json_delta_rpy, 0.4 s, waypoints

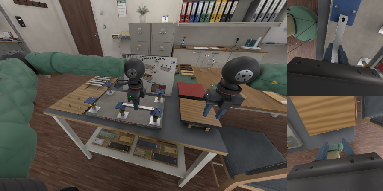R 499 -221 123, 0 0 -100, -3 -100 0, 42. L 511 134 95, 1 0 -100, 100 -3 1, 17. Base. Camera 146 18 453, 78 17 -60, 21 -98 0

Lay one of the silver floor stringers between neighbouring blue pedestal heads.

{"right": {"position": {"x": -0.1, "y": -0.2, "z": -0.1}}, "left": {"position": {"x": -0.1, "y": 0.3, "z": -3.4}, "grip": 0.07}}
